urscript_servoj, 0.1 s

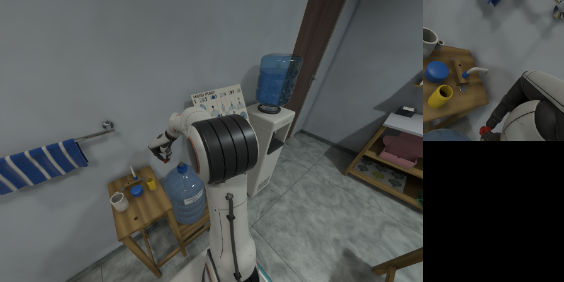R joints 13 9 109 28 46 -94, 638 -36 137, 10 -11 -99, 77 63 1, 0, tips 21 51 177, 23 80 179, 9 63 92, -14 60 82, -31 59 74. Torso joints 396. Base. Camera 11 104 698, 64 -48 -60, -60 -80 0
servoj([0.2309, 0.1500, 1.8948, 0.4907, 0.8025, -1.6330])
rq_move(255)
set_thumb([0.021, 0.051, 0.177])
set_index([0.023, 0.080, 0.179])
set_middle([0.009, 0.063, 0.092])
set_ring([-0.014, 0.060, 0.082])
set_little([-0.031, 0.059, 0.074])
set_torso([0.396])
set_base([0.000, 0.000, 0.0000])

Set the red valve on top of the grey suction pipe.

servoj([0.3383, 0.1205, 1.9142, 0.4682, 0.8200, -1.6317])
set_thumb([0.022, 0.059, 0.175])
set_index([0.024, 0.073, 0.177])
set_middle([0.009, 0.063, 0.091])
set_ring([-0.014, 0.061, 0.081])
set_little([-0.030, 0.059, 0.074])
set_base([0.000, 0.000, 0.0001])
